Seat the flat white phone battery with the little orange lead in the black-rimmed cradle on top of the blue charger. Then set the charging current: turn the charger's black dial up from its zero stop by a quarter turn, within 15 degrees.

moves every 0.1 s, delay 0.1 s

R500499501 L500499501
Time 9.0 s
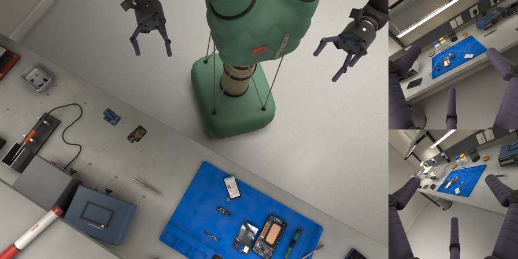C572 R479690373524507403403507477102e484601429 L600686358435509424424497565102e651603442

R500502496502499501500
R501508488505496503500
R501513476509494506500
R501518466513492509500
R501519456515491511500
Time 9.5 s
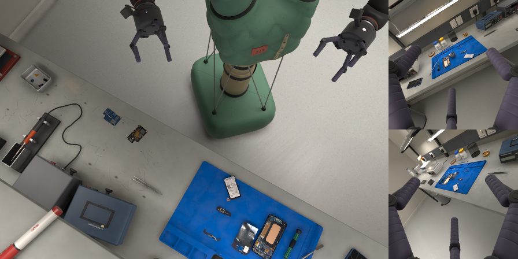C572 R479693368528514405404505473102e484600429 L600686357435509424424497565102e651603442

R501519448516491513500
R503516441515492513500
R504512437514493513500
R507508435513495512500
R510505434512496511500
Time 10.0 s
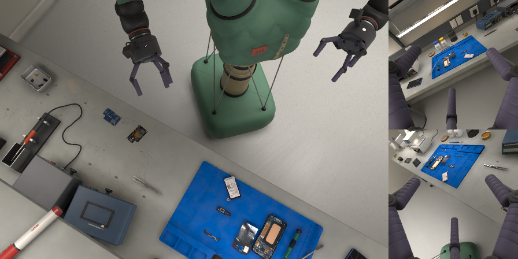C572 R480701345535539415408496461102e486599424 L600686357435509424424497565102e651603442

R513504435511498511500
R517503435510500511500
R520504437511501510500
R524506438511502510500
R527508440512504511500
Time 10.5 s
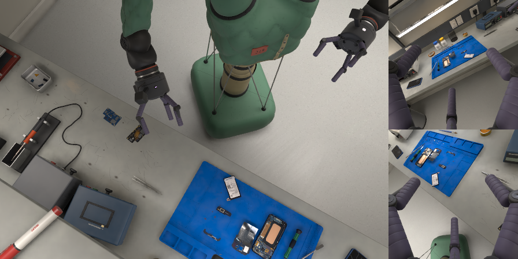C572 R486704318530557423410489457102e486600416 L600686357435509424424497565102e651603442

R530512442513505512500
R532515447513506513500
R533518452514507514500
R534520458514508515500
R533521464514508516500
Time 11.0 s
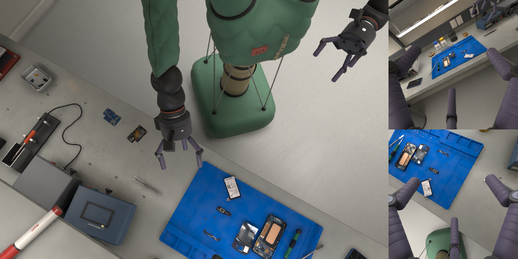C572 R499711295513574435410481460102e488603399 L600686357435509424424497565102e650603442

R533522471514509517500
R532522477513509518500
R532522483513509518500
R532522488512509518500
R532522492511509518500
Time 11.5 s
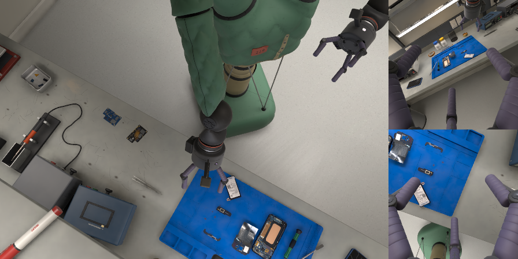C572 R512721283486586451412467466102e499610378 L600686357435509424424497565102e650603442

R532522496510510519500
R533523499510510519500
R535525502509511520500
R537527505508511519500
R540531508507511519500
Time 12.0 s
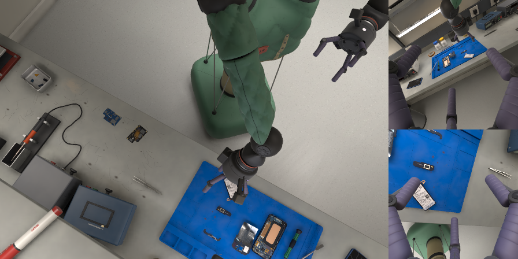C572 R524730282460585466418450471102e517622363 L600686357435509424424497565102e650603443

R538531510506510517500
R535531511504508514500
R525524509502506510500
R514514506
R505505503
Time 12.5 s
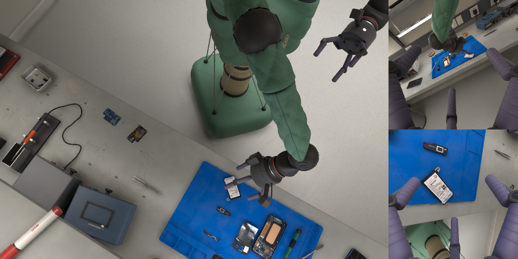C572 R540744285437575480428434478102e538641353 L600686357435509424424497565102e650603443

hold
R500499501500500500500
hold
hold
hold
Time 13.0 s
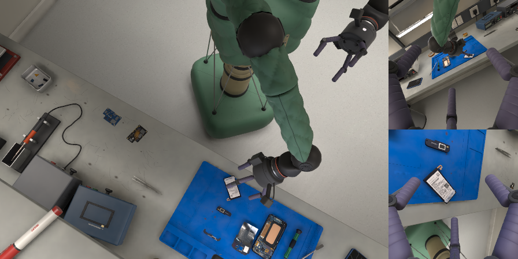C572 R541745285436574480429433478102e540643353 L600686358435509424424497565102e650603443

hold
R498498501
R498497502
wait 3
R495504499501500500500
R490509497503500500500
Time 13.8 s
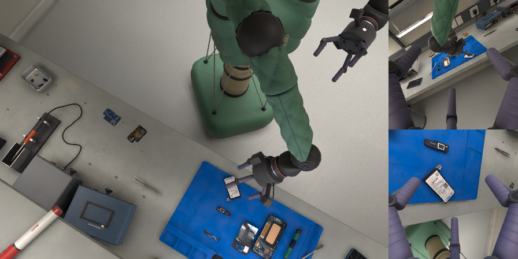C572 R540744286436574480429433478102e540643353 L600686358435509424424497565102e650603443

R486515496504500499500
R485517495504500499500
R487516496503500499500
R489515497502500500500
R492512499
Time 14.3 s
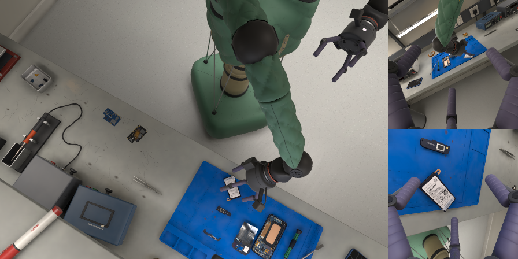C572 R536750284437576484428435475102e538648351 L600686357435509424424497565102e650603443

R494509500500500500480
R496505500
R497501500
hold
L500498501
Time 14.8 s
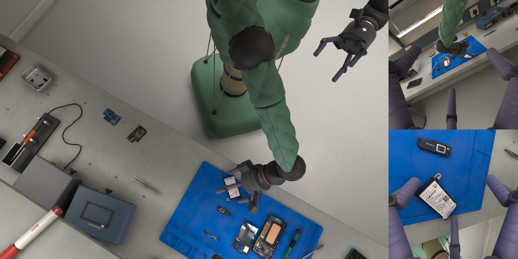C572 R533754283437576485428435475102e537651350 L600686358435509424424497565102e650603443

hold
R499499501
hold
hold
R499499501500500500504
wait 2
R497488499
R494476495498499501500
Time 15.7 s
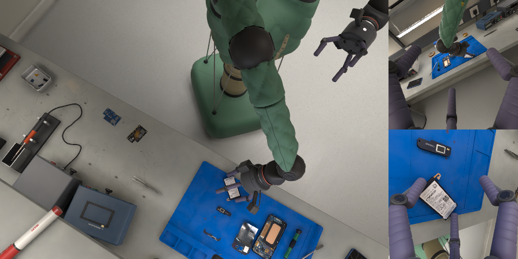C572 R533754283437576485428435475088e536651350 L600686358435509424424497565102e650603443

R487464485494498501500
R478459475490496501500
R468459465485495502500
R461461458482493502500
R457463455481492503500
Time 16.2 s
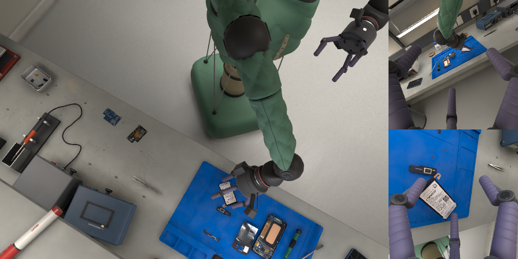C572 R527742276437573475430432478088e532643352 L600686358435509424424497565102e650603443

R455465454480490503500
R455465454480489503500
R454465454480487503500
R454465456481485503500
R454465459482483503500
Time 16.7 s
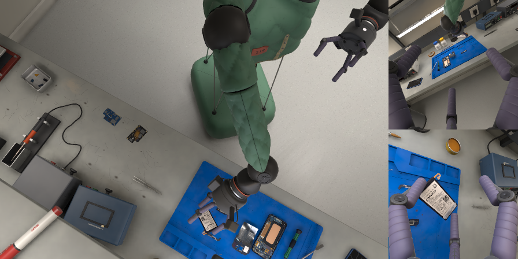C572 R509728256439560448435425489088e520639353 L600686357435509424424497565102e650603443

R454466464484481503500
R455469469486479503500
R455474476490477503500
R456479484494476503500
R455487495499476504500
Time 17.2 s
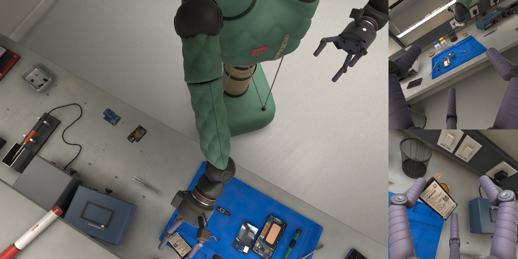C572 R490715241454544423441420489088e505636357 L600686357435509424424497565102e650603443

R455495507503477505500
R453505519508478506500
R450511528512481507500
R448517537516484507500
R447519542518487508500
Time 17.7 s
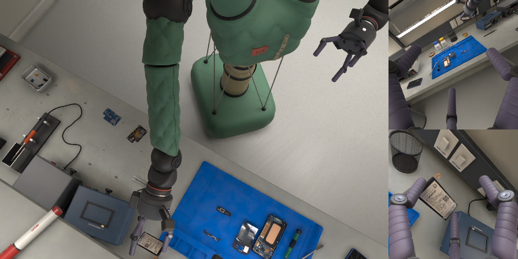C572 R471714243478546414453418468088e489634365 L600686357435509424424497565102e650603443

R448520546519490508500
R448519548519493509500
R449516549518495509500
R450514548517497509500
R455511544515498508500
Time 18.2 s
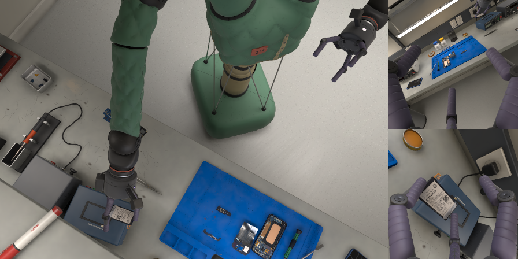C572 R449723260483564425468425442088e478630373 L600686357435509424424497565102e650603443

R461507538513499507500
R474503525
hold
R496499505502501501500
hold
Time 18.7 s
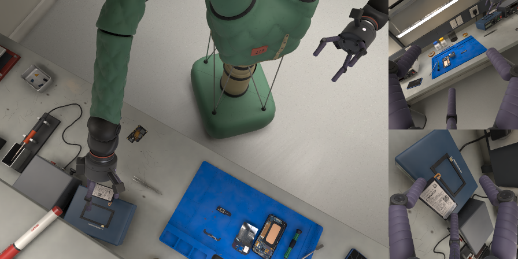C572 R435727274479574436476433430088e473629378 L600686357435509424424497565102e651603443

hold
hold
hold
R498500492
R495503483
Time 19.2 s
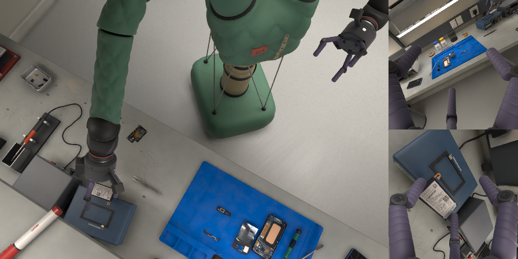C572 R435727274478574437476433430088e474629378 L600686357435509424424497565102e650603443

R492506474
R491508471
R491509471
R491511475499501501500
R493513481
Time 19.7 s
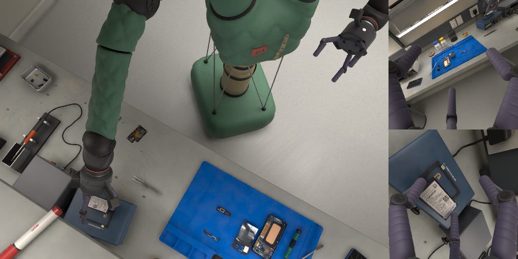C572 R432730264478575437475434429088e473637371 L600686357435509424424497565102e650603443

R495514488
R498512494499500500500
R499508497
R500504499
hold
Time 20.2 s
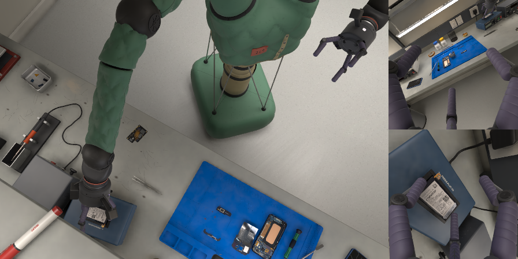C572 R430736258477574437475433430088e473646367 L600686357435509424424497565102e650603443

hold
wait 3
R501498502
R502497502
hold
hold
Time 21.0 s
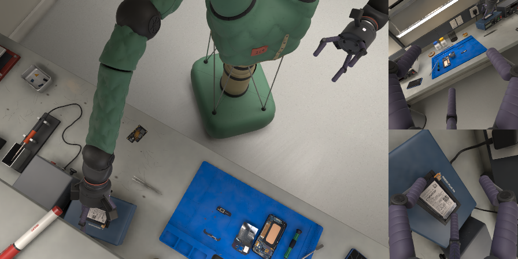C572 R430737258477574437475433430088e473647367 L600686357435509424424497565102e651603443

hold
R500498501
R499498501500501500510
hold
hold
hold
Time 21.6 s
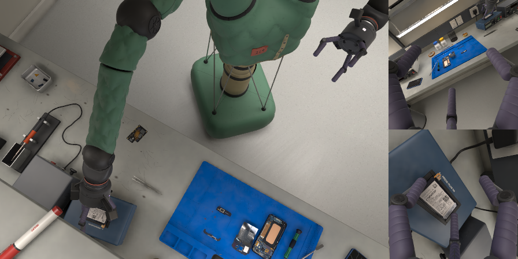C572 R430737258477574437475433430088e473647367 L600686357435509424424497565102e650603443

hold
hold
R501496502500499501490
R502491505498497503500
R503485508496496506474
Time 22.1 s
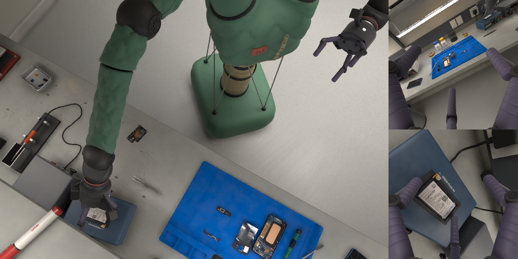C572 R430737258477574437475433430098e473647367 L600686357435509424424497565102e650603443

R504481513495494508500
R505481517494494509500
R506482520494493510462
R507486522494494510500
R509489523494494509500e516507529
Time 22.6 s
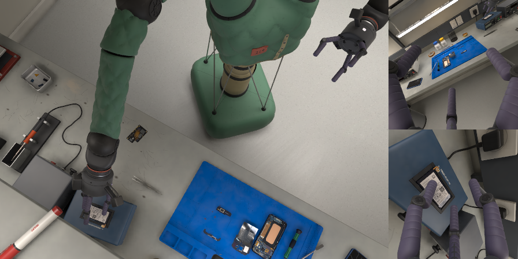C572 R431730264474566429489425434054e474641373 L600686357435509424424497565102e651603443

R510494525494494509500e515510528
R510497526495494508486e513507527
R511501532493493510500e513507531
R513505540491492514487e512506533
R514515547489492517500
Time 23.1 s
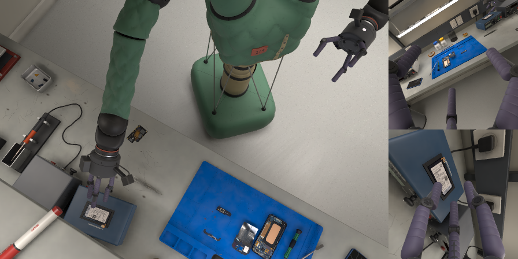C572 R434728274473555421506419441038e480643385 L600686357435509424424497565102e650603443

R513525548487492519500
R511534540487493519500
R508542530487495518500
R506543518489497515500
R503539509491498512500
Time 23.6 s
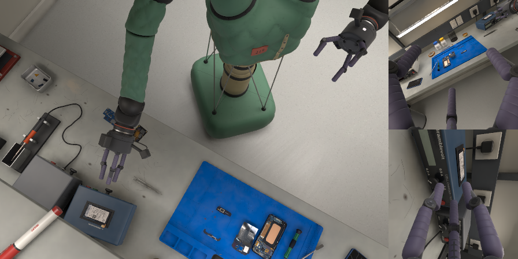C572 R439741290470533411532415458034e482651395 L600686358435509424424497565102e650603443

R501526504494499508500
R500514502
R500503502498500502500
hold
R501498501
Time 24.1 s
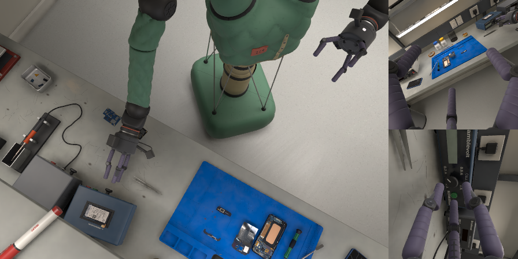C572 R439750291468524408540416464034e480664393 L600686357435509424424497565102e650603443

hold
R500499499
R498500494
R496502488
R495504484
R495504483501500500500
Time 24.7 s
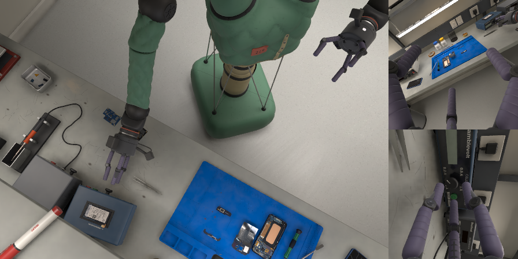C572 R438751290468524408540416464034e480665392 L600686357435509424424497565102e650603443

R495503485
R496502489501500500484
R498500493
hold
hold
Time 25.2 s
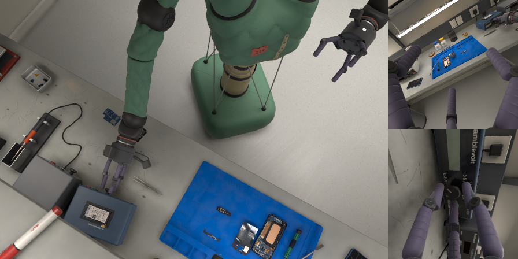C572 R436753283468525408540416463034e479669388 L600686357435509424424497565102e650603443

hold
hold
hold
hold
R501498501496502491492
